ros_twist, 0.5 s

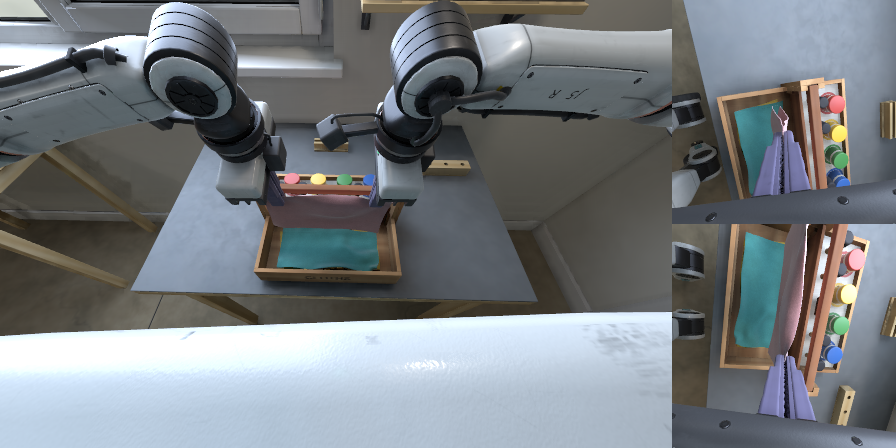R 402 -90 203, 24 0 -97, 97 -5 24, 2. L 412 101 202, 24 -2 -97, 97 -5 24, 2. Base. Head -2 58. Camera 139 -3 541, 53 -2 -85, -3 -100 0

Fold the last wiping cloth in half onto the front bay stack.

right_twist: {linear: {x: 0.000, y: 0.003, z: 0.000}, angular: {x: 0.00, y: 0.00, z: 0.00}}
right_gripper: {position: 0.004}
left_twist: {linear: {x: -0.001, y: 0.002, z: 0.000}, angular: {x: 0.00, y: 0.00, z: 0.00}}
left_gripper: {position: 0.004}
cmd_vel: {linear: {x: 0.000, y: 0.000}, angular: {z: 0.002}}
head: {pan: 0.00, tilt: 0.00}
